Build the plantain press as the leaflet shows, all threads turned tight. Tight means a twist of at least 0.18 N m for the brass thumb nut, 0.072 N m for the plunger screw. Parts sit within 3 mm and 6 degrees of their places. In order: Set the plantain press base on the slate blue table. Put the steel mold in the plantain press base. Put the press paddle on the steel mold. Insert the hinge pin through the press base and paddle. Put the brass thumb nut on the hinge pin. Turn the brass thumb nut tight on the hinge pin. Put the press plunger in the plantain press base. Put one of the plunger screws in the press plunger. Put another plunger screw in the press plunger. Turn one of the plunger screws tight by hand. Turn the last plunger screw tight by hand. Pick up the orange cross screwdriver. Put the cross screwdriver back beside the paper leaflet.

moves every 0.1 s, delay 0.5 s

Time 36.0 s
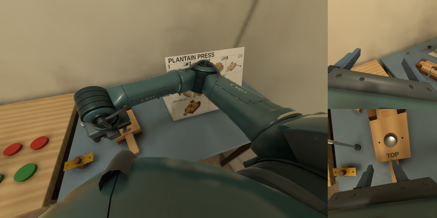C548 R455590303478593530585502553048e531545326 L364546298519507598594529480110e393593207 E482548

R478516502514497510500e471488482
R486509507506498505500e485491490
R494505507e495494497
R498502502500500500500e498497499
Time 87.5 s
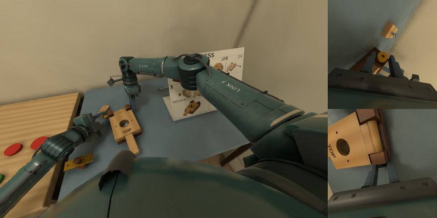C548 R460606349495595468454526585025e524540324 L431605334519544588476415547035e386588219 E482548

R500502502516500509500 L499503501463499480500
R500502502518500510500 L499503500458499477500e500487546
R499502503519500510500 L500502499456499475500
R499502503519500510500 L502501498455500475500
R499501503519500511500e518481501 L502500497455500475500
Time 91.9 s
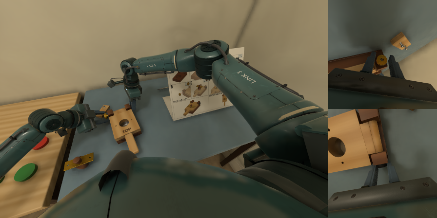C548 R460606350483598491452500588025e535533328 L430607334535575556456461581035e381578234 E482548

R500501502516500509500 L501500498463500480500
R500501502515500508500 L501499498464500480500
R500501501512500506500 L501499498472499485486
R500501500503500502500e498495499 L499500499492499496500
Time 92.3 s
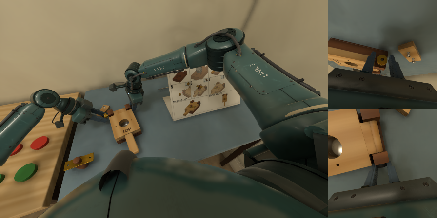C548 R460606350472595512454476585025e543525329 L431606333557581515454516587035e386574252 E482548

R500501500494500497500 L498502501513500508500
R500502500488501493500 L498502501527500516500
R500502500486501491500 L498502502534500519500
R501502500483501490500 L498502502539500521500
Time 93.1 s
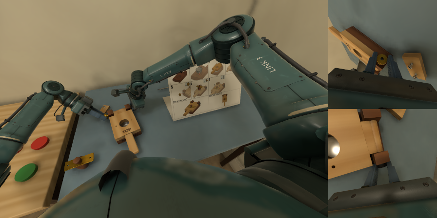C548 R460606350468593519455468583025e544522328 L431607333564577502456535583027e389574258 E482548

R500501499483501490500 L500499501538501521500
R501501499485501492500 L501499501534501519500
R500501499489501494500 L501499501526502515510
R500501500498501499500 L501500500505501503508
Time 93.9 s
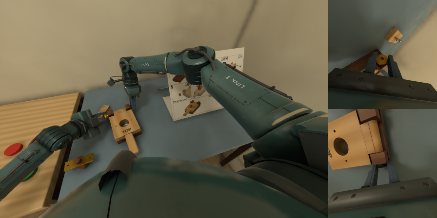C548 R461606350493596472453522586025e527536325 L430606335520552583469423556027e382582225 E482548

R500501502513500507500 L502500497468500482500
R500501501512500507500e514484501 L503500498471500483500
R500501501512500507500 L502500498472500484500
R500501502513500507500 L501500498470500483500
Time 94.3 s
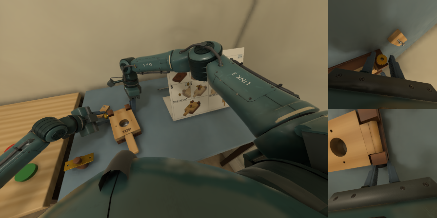C548 R460606350487598485453507588025e531533327 L430607335529569566460446574035e380579230 E482548

R499501502515500508500 L501500498466500482500
R500501502516500508500 L501500498463500480500
R500501501515500508500e506491499 L501499498465500481500
R500501501513500507500e509502502 L501499498469499483500
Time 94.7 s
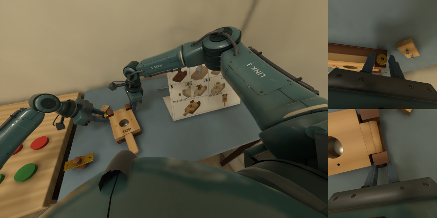C548 R460606350476597505453484587025e540526328 L431607334550581530453496588035e383576244 E482548

R499501500508500505500 L500500498480499490500
R499501500
L498501499499500500500
hold
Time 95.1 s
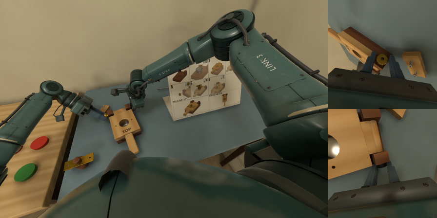C548 R460606350465590525456460581025e543519327 L432606333571570490460551576035e391573261 E482548

hold
R500501500495500497500 L500502503511501506486
R500501500491500494500 L499502504522501512500
R500501500487500493500 L498502503530501516500
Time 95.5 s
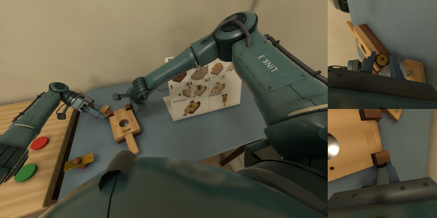C548 R460606350460585534459450576025e545519328 L432606332578557475468572562035e399570272 E482548

R501502500485501492500 L498502503534500518500
R501502500483501491500 L498502503538500521500
R501501500482501490500 L497502503542500523500
R500501500481501489500 L497502504544500524500
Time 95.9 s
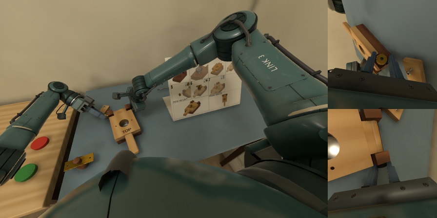C548 R460606350462588530457455578025e545519328 L432606333575563481465563569028e397570270 E482548

R500501500481501489500 L497501503544500524500
R500501499482500490500 L498501503542501523500
R501501499484500491500 L499500502538501521500
R501501499486501492500 L500500501533501519500
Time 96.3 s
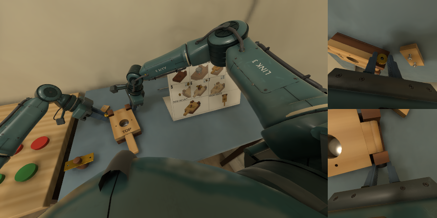C548 R460606350475597505453483587025e541525328 L431607334551582527454500589027e384576248 E482548

R500501499489501493500 L501500500526501515510
R500501500498501498500 L501501500504501503508
R499501501508501504500 L500502500482500491500
R500501502515500508500 L497502501467500483500e488478534
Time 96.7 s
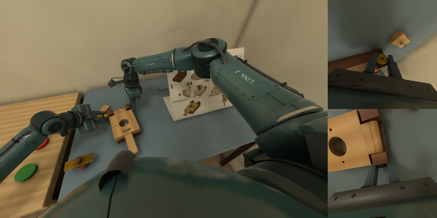C548 R460606350489597479452513587025e530534326 L430607335527562573463436568027e381580229 E482548

R500501502517500509500 L499503499461500479500
R500501502516500509500 L501501497462500479500
R499501502514500508500 L502500497467500482500
R500501502512500507500e513484501 L502500498470500484500
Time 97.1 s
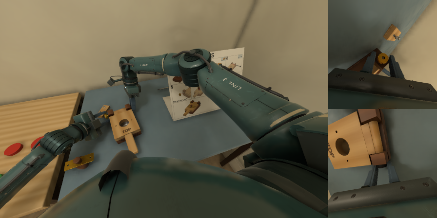C548 R460606350493596472454521586025e524537324 L431606336522552582469423557035e384584223 E482548

R500501501512500506500 L502500498472500485500
R500501502513500507500 L501501498470500484500
R500501502515500508500 L501501498465500481500
R500501501515500508500e508488499 L502499498463500480500
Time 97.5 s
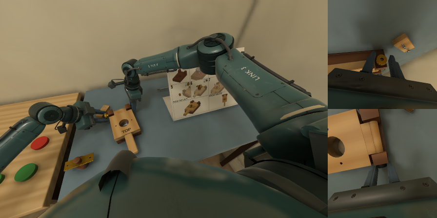C548 R460606350479598498453492588025e538528328 L431607335543580543454478586035e382575242 E482548

R500501501515500508500e509498501 L501499498465500481500
R500501501512500507500e509504502 L500499498471500485486
R499501500504500502500 L500500498489499495500
R500501500495500497500 L499501500510499506500
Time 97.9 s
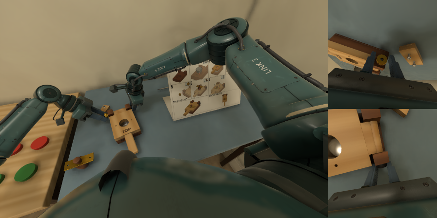C548 R460606350469593517455470584025e542520328 L431607334562578505456529585035e388573257 E482548

R500501499489500493500 L498502501525500514500
R500501500486501492500 L498502502533500518500
R500501500484501491500 L497503503538500521500
R500501499482501490500 L497502503543500523500
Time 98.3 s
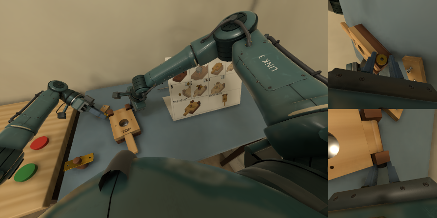C548 R460606350461586532458452577025e545519328 L432606333577560477467567566028e397570270 E482548

R500501499481501489500 L497501503544500524500
R501501499480501489500 L498501503544501524500
R501501499481500490500 L498500502542501523500
R500501499483500491500 L499500502540501522500
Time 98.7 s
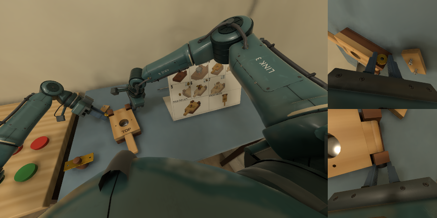C548 R460606350469594516454470584025e544521328 L432606334562578505456530585027e390573260 E482548

R500501499486501491500 L500499501535501520500
R500501499489501493500 L501499500528501516510
R500501500497501498500 L501500500509501505508
R499501501506501503500 L500502500486501493500
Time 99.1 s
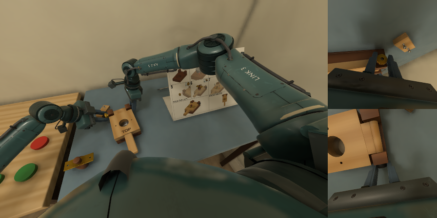C548 R460606350485598485452506587025e534532327 L431607335533571562459452577027e380577234 E482548

R500501502514500507500 L497502501470499484500e489479531
R500501502517500509500 L499503499462499480500e497486537
R500501502517500509500 L501502497461500479500
R500501502514500508500 L503500497465501481500
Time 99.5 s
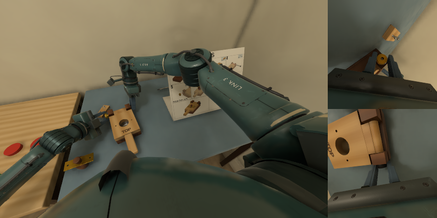C548 R460606349493595470454523585025e525537324 L431606335521549585471420553035e383583223 E482548

R500501502512500507500 L502501497470500483500
R500501501511500507500 L502500498472500485500
R500501502513500507500e510483499 L501500498471500484500
R499501502515500508500 L501500498467500482500
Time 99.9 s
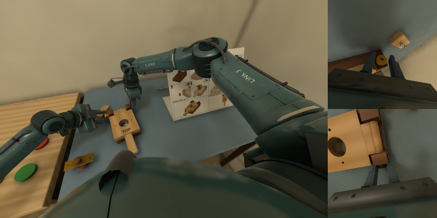C548 R460606350484598490453502588025e533531327 L430607335534574559458456579035e380577233 E482548

R499500502516500508500 L501500497463500480500
R500501501515500508500e506490499 L501499498464500481500
R500501501513500507500e508499501 L501499498469500484500
R500500500509500505500 L500500499477499489500
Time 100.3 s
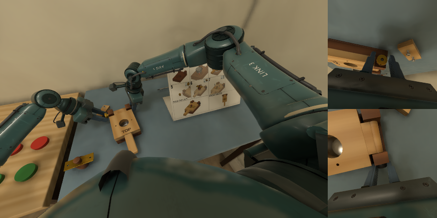C548 R460606350474596508454480586025e541526328 L431607334553582523454506589035e384575248 E482548

L500500499489499495500
hold
hold
R499501500499500500500 L499501501502500501486
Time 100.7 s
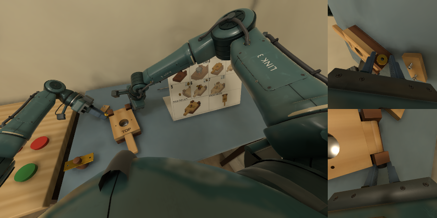C548 R460606350463588529457456579025e544518327 L432606333574566484464559572035e393571265 E482548

R500501500495500498500 L499502502510501505500
R500501500491500496500 L499503503520501511500
R500501500488500493500 L499502503529501516500
R500501500485500492500 L499502503535501518500
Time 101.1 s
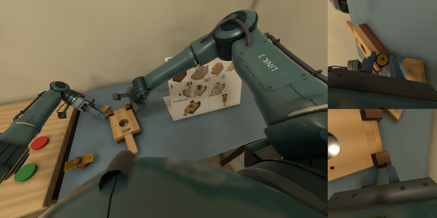C548 R460606350460585534459451576025e545519328 L432606333578557475468571562035e399569273 E482548

R500501499483501491500 L498502503539500521500
R500501499481501490500 L498502503543500523500
R500501499481501490500 L498502503544501523500
R500501499481500490500 L498501503544501523500
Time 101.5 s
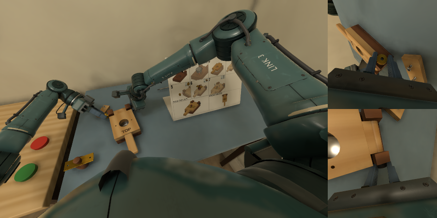C548 R460606350464590526456459580025e544519328 L432606334571569486462554575027e396570268 E482548

R501501499482500490500 L499501502542501522500
R501501499483501491500 L500500502539501521500
R501501499485501492500 L501500501533501518500
R500501499489501494500 L501500501524501514510
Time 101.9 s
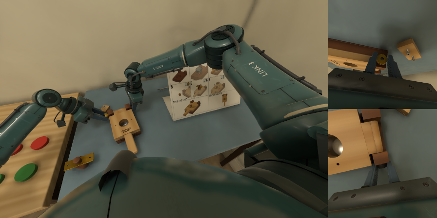C548 R460606350477597501453487587025e541525328 L431607335548581533454490588027e384575249 E482548

R500501500499500499500 L501501500504501503508
R500501501509500504500 L500502500482500491500
R500501502515500507500 L498502500467500483500e489477534
R500501502517500509500 L500503498461500480500
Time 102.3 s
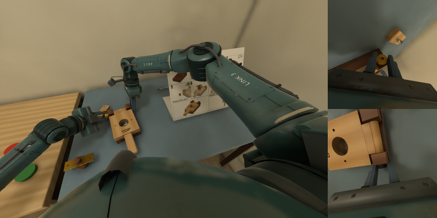C548 R460606350491596473453520586025e527536325 L430606336524554581468426559027e382582226 E482548

R500501502516500509500 L501501497462500480500
R500501501514500508500 L502501497466500482500
R500501501512500506500 L502500498470501484500
R499501501512500506500e508486500 L502499498472501485500
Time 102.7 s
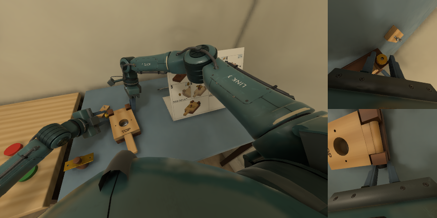C548 R460606350488597481453511587025e531533327 L430607336528564571464438570035e380578230 E482548

R499501501513500507500 L501500498470500485500
R500501501514500508500 L501501498466499483500
R500501501515500508500 L501500498464499481500
R500501501514500507500e506492499 L501499498466500482500
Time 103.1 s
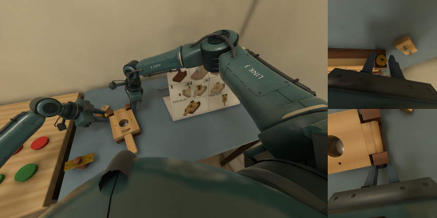C548 R460606350476597502453486587025e540526328 L431607335548581533455491589035e383574246 E482548

R500501501512500506500e509504502 L501499498470500485486
L500500499485500493500
R500501500497500498500 L499501500506500504500
R500501500490500494500 L498503501524500513500
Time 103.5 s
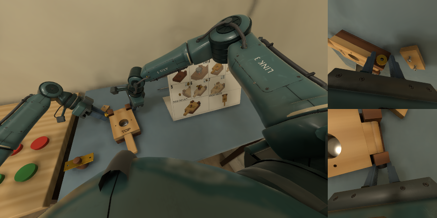C548 R460606350467592519455467583025e543521328 L432607334565576500458536583035e388572257 E482548

R500501500486500492500 L498503501532499517500
R500501500484501491500 L498502502538499520500
R501501500482501490500 L497502503541500522500
R501501499481501490500 L497502503544501523500
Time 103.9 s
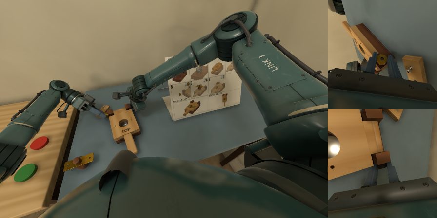C548 R460606350462588530458455579025e545519328 L432606334574564480466562570027e396569270 E482548

R501501499480501490500 L497501503545501524500
R500501499481501490500 L498501502543501523500
R500501499483500490500 L499500502540501522500
R500501499485500491500 L500499501535501519500
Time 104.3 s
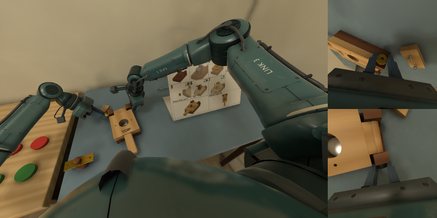C548 R460606350473596508453480586025e542525328 L432607335554582521455507589027e385574251 E482548

R500501499487501493500 L500499501530501516500
R500501500494501497500 L501500501514501508510
R500501501505501502500 L500501500491501496508
R499501502513500506500 L499503500472500486500
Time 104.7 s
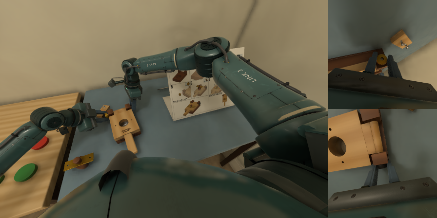C548 R460606350485598483452508588025e535531328 L431607336532569565461447575027e380576235 E482548

R499501502517500509500 L497503499463499481500e495483536
R500501502517500509500 L500502498460500479500
R500501501515500508500 L503501497465501481500
R500501501513500507500 L502500498469500484500
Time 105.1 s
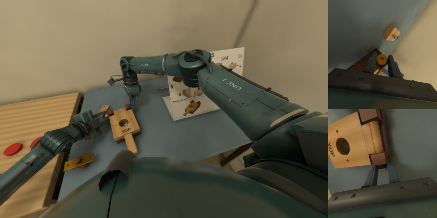C548 R460606349493595470454523586025e524538324 L431606336523550584472421555033e383583224 E482548

R500501501512500507500 L501500498471500485500
R500501501512500506500e510484499 L501499498471500485500
R499501502513500507500 L501500498468500483500
R499500502515500508500 L501500498465499481500
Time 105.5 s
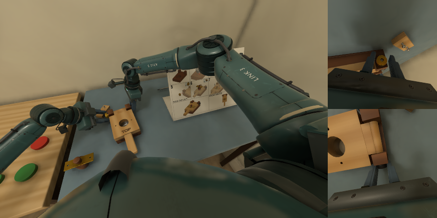C548 R460606350480598496453494588025e538528328 L431607335542579545457473586035e381575241 E482548

R500500501515500508500 L501500498464499482500
R500501501513500507500e506495500 L501499498468500484500
R500500500511500505500 L500499498474500487500
R500500500506500503500 L500500499486500493500
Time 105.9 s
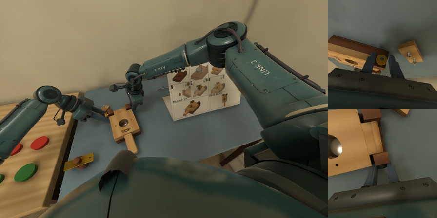C548 R460606350470594514455473585025e542522328 L432606334560579509457522587035e387573256 E482548

hold
hold
hold
R500501500495500498500 L499502501509500506486
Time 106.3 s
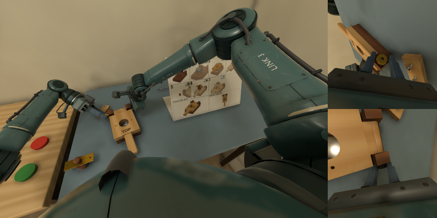C548 R460606350461587531458453578025e544518327 L432606334576562478467565568035e396570269 E482548

R500501500491500495500 L498502502520500511500
R500501500487500493500 L498502502529501515500
R500501500486500493500 L498502502533501517500
R501502500483500492500 L498503503538500520500
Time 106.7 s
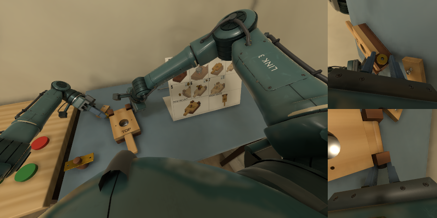C548 R460606350460585534459450576025e545519328 L432606334578557474469571563035e400568274 E482548

R501502500482500490500 L498503504542500522500
R501502499480500489500 L498502504545501523500
R500502499480500489500 L498502504545501523500
R500502499481500490500 L498501503542501522500
